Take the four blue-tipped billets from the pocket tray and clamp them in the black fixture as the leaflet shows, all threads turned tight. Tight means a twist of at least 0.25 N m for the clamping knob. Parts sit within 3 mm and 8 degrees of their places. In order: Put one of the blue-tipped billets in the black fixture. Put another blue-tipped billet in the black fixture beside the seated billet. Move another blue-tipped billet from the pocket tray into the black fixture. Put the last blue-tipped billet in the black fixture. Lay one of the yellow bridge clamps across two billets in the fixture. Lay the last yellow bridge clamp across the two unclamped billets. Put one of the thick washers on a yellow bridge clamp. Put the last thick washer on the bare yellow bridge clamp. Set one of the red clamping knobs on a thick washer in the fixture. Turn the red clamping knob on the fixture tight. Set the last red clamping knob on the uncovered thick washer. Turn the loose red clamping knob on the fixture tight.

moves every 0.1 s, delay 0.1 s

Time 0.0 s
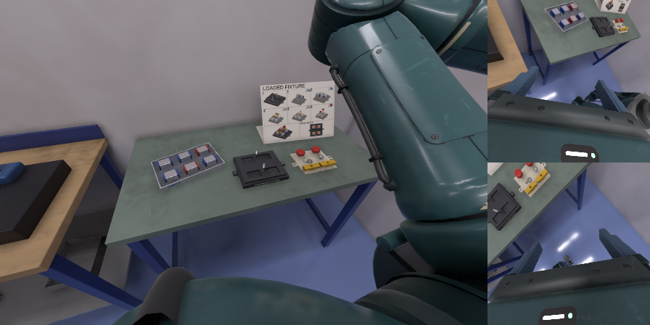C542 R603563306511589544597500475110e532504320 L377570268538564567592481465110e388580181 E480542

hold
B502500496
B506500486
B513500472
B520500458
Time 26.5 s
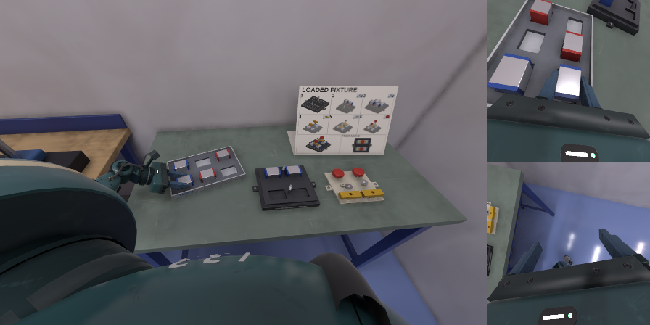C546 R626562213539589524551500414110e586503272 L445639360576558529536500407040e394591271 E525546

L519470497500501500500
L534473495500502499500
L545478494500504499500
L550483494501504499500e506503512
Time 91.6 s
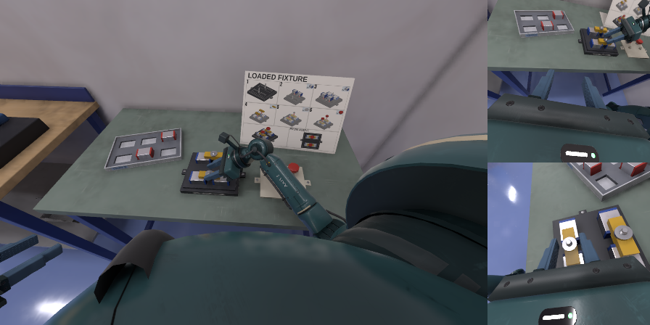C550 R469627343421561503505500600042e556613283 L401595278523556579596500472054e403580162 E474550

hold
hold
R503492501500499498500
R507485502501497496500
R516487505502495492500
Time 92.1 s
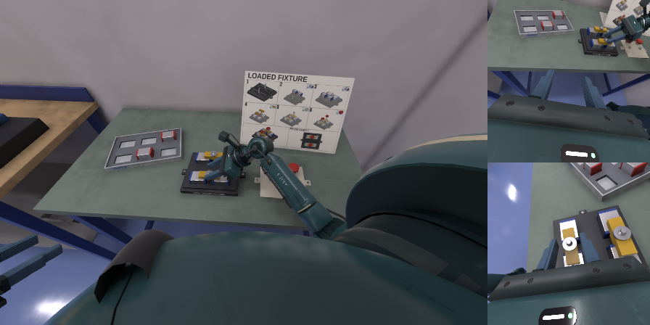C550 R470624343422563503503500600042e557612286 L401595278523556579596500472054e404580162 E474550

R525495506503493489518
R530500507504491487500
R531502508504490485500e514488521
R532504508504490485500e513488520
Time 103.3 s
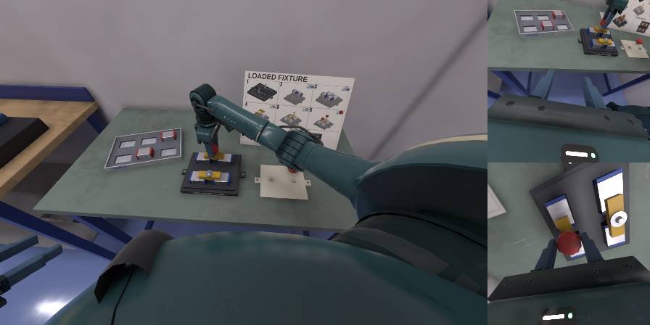C550 R474624368503600500476501403053e533579326 L401595278523556579596500472054e403580162 E474550

R499500500500501500500
R499500500500496500500
R499500500500477500500
R500499500500456500500
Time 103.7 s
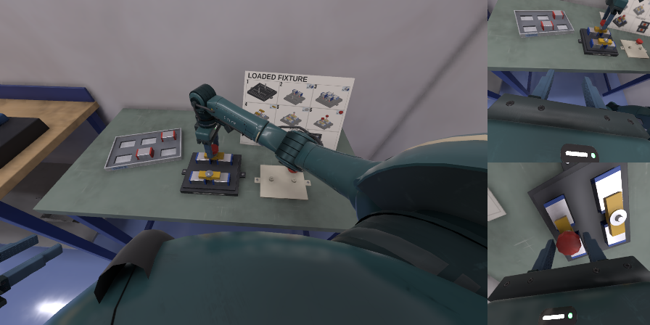C550 R474624368503600500487501401053e533578326 L401595278523556579596500472054e404580162 E474550

R500499500500444500500
R500500500500442501500
R500500500500442501500
R500500500500442500500
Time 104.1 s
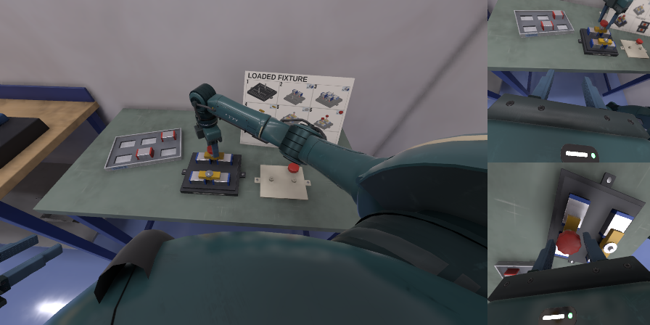C550 R474624368503600500563498422053e536575329 L401595278523556579596500472054e404580162 E474550

R499499500501442500500
R499500500500442500500
R500500500500442500500
R501500500500442500500
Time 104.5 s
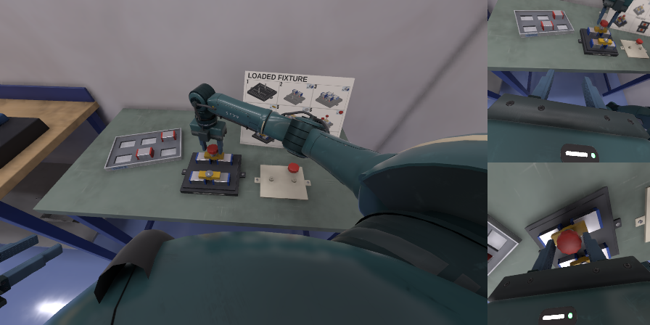C550 R474624368503600500600497494053e537571331 L401595278523556579596500472054e404580162 E474550

R500499500500442500500
R499499500500442500500e501494502
R500500500501442500500
R500500500500442501500
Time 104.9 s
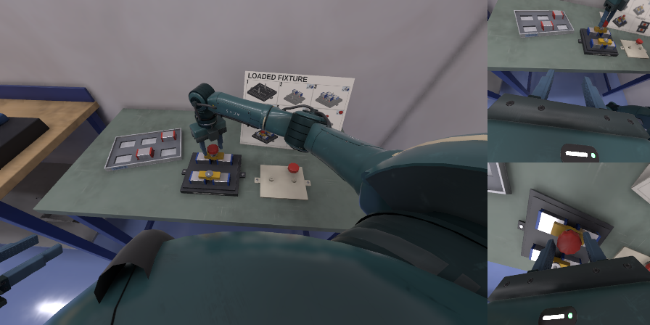C550 R474624368503600500571497570053e538568332 L401595278523556579596500472054e404580162 E474550

R500500500500442500500
R500500500500442500500
R499500500500442500500
R500500500500442500500
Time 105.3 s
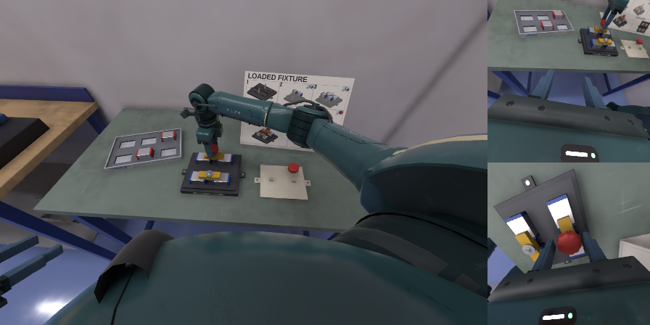C550 R474624368503600500496500600053e538565334 L401595278523556579596500472054e404580162 E474550

R500500500500442500500
R500499500500442500500
R499500500500442500500
R500500500500442500500
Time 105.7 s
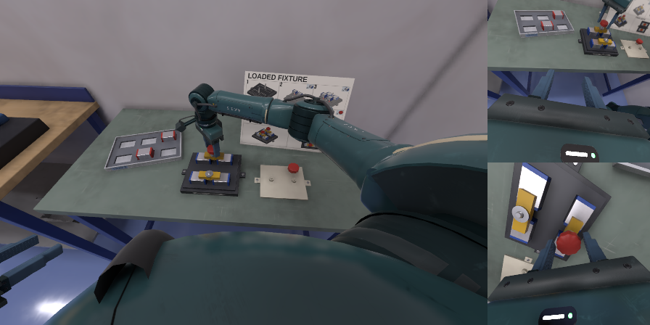C550 R474624368503600500424502565053e538562335 L401595278523556579596500472054e404580162 E474550

R500500500500442500500e502498500
R500500500500442501500
R500500500500442500500
R500500500501443500500
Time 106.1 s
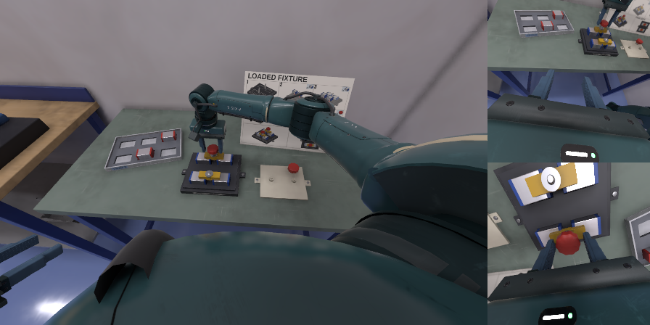C550 R474624368503600500401503487053e539561335 L401595278523556579596500472054e404580162 E474550

R500499500501451500500
R500500500500462500500
R500500500500479500500
R500500500500492500500
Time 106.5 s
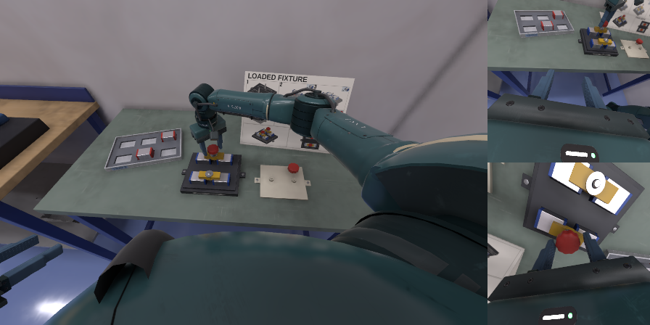C550 R474624368503600500422502437053e539560336 L401595278523556579596500472054e404580162 E474550

hold
R500500500500500500477
hold
hold
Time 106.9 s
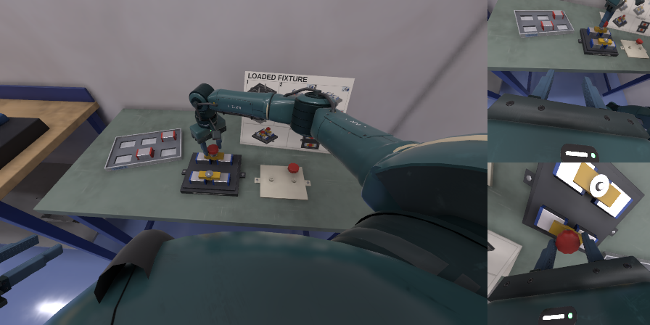C550 R474624368503600500423502436043e539560336 L401595278523556579596500472054e404580162 E474550

hold
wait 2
R499500499499523500500
R499500499499546500500
R499500499499558500500
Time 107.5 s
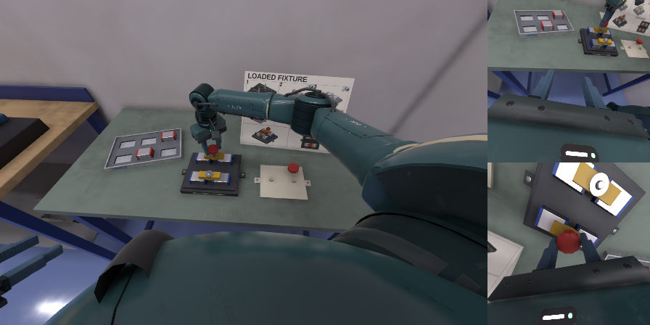C550 R474624368503600500412503453042e539560336 L401595278523556579596500472054e404580162 E474550

R499500499500558501500
R499500499500558501500
R499500499499558501500e499509497
R498500499499559501500
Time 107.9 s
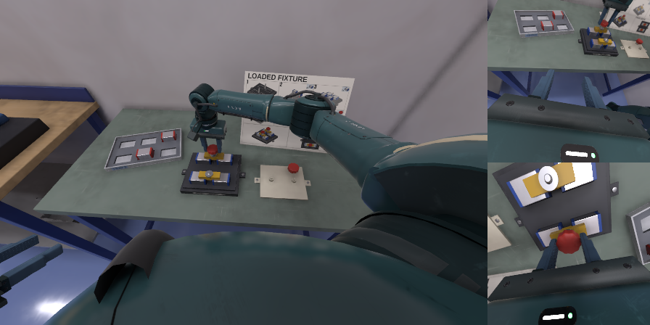C550 R474624368503600501406503533042e539562335 L401595278523556579596500472054e404580162 E474550

R498500499500559501500
R498500499500558501500
R498500499500558501500
R498500499500558501500
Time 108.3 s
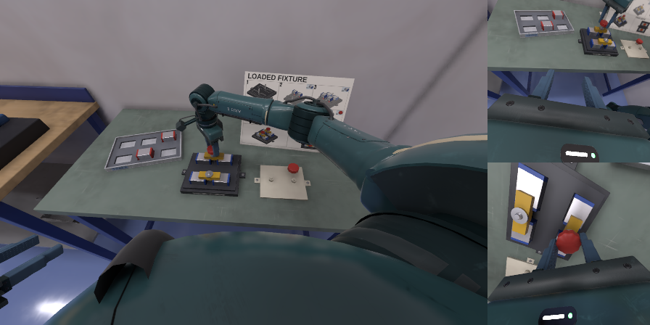C550 R474625368503600500461501592042e538565334 L401596278523556579596500472054e404580162 E474550

R498500499500558501500
R498500500500558501500
R498500500500558501500
R498500500500558501500e498510496
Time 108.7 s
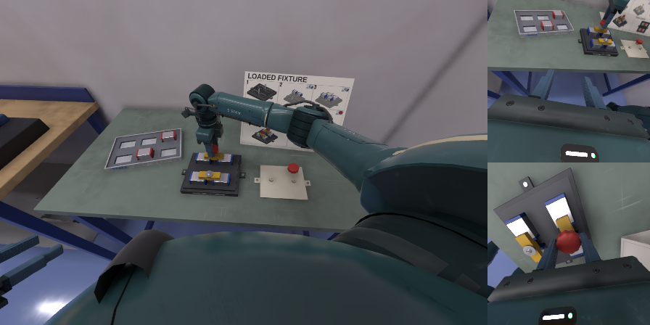C550 R474625368503600500541499591042e538567333 L401596278523556579596500472054e404580162 E474550

R499500500500558501500
R499500500500559501500
R499500500500559500500
R499500500499558500500
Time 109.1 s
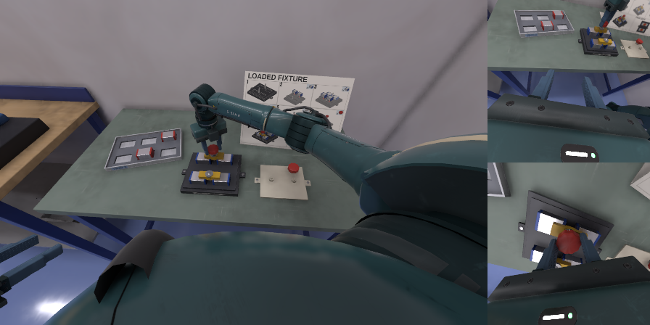C550 R474624368503600500595497531042e537570331 L401595278523556579596500472054e404580162 E474550

R499500501500558501500
R500500501500558501500
R500500501500558501500
R500500501500558500500e496510493
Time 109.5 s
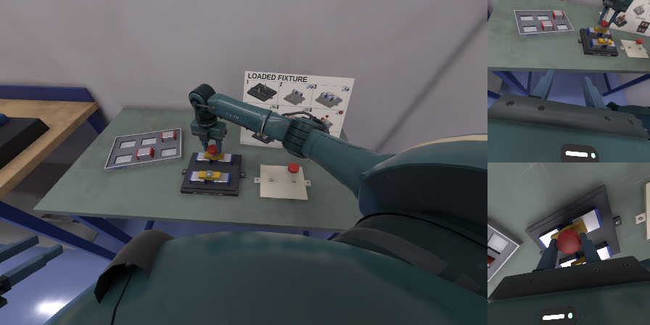C550 R474624368503600500587497451042e536573330 L401595278523556579596500472054e404580162 E474550

R500500501500558500500
R501501500500558500500
R501501500500555500500
R501501500500544500500
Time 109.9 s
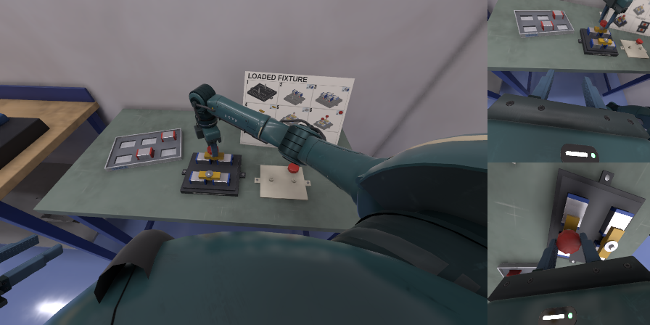C550 R474624368503600500523499403042e534577327 L401595278523556579596500472054e404580162 E474550

R501501500500530500511
R501501500500515500500
R501501500500505500500
hold
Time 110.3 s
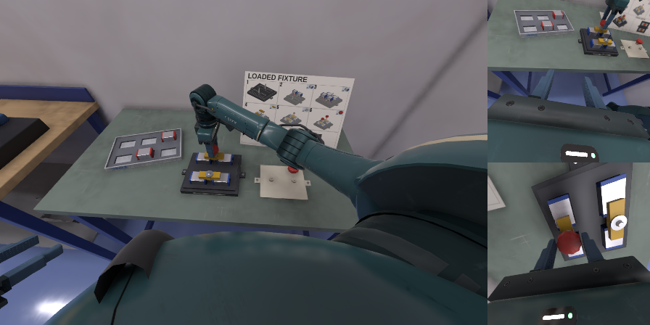C550 R474625368503600500486501401053e533578327 L401595278523556579596500472054e404580162 E474550

R500500500500496500500
R499499500500477500500
R499499500500456500500
R500499500500444500500
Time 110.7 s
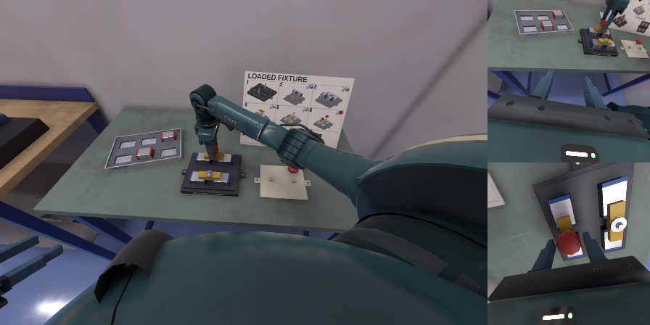C550 R474624368503600500507500400053e534576328 L401595278523556579596500472054e404580162 E474550

R500500500500442500500
R500500500500442500500
R500500500500442501500e503495504
R500500500500442501500
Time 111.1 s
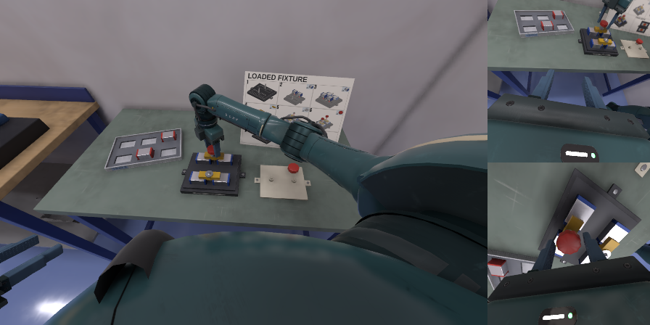C550 R474625368503600500578497438053e536573330 L401595278523556579596500472054e404580162 E474550

R499499500501442500500
R499499500501442500500
R500500499500442500500
R500500500500442500500
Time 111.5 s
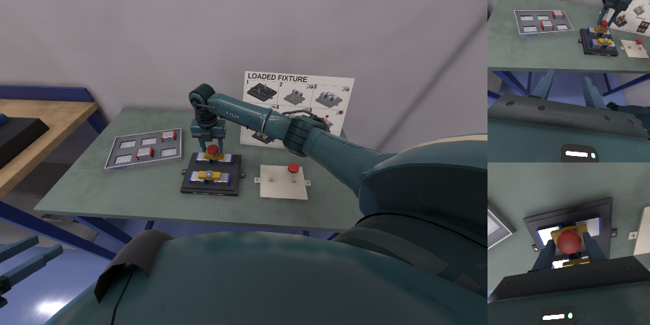C550 R474624368503600500599497516053e537570332 L401595278523556579596500472054e404580162 E474550

R500499500500442500500
R500499500500442500500
R500500500500442500500
R500500500500442500500
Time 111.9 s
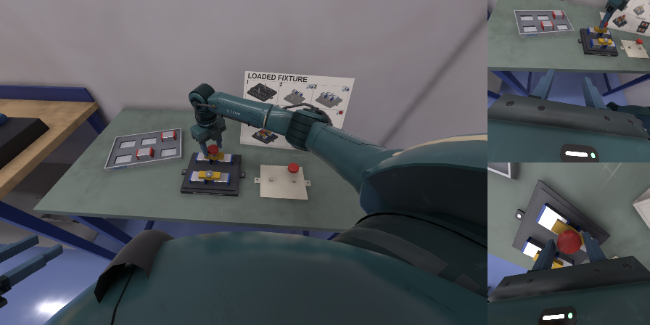C550 R474624368503600500555498584053e538567333 L401595278523556579596500472054e404580162 E474550

R499500501500442500500
R499500500500442500500
R500500500500442500500
R500500500500442501500e502498501
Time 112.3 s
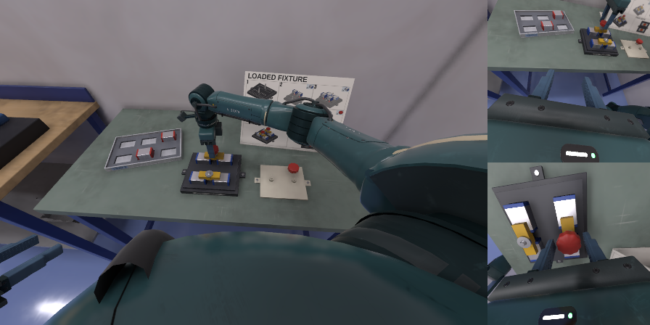C550 R474624368503600500475501597053e538564334 L401595278523556579596500472054e404580162 E474550

R500500500500442501500
R500500499500442500500
R500499500501442500500
R499499500501442500500
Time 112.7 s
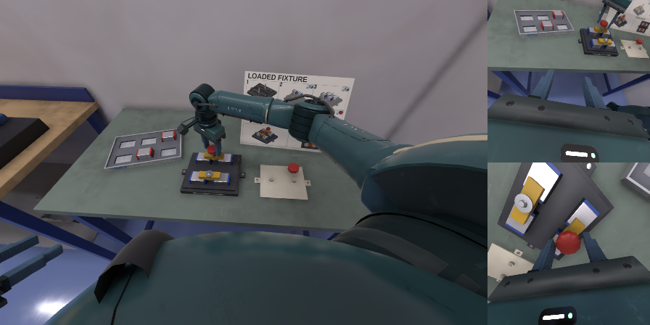C550 R474624368503600500412503547053e539562335 L401595278523556579596500472054e404580162 E474550

R500500500500442500500
R500500500500442499500
R500500500500443500500
R500500500500451500500
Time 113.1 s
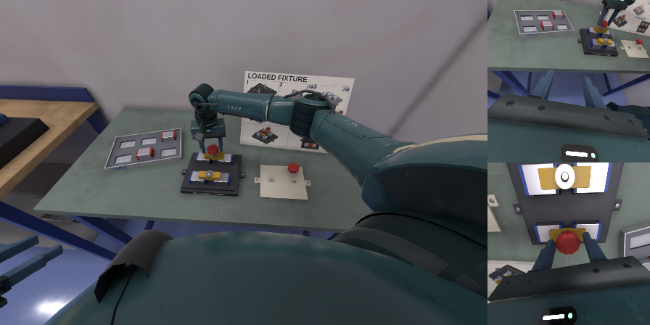C550 R474624368503600500406503466053e539560336 L401595278523556579596500472054e404580162 E474550

R500500500500462500500
R500500500500479500500
R500500500500492500500
hold
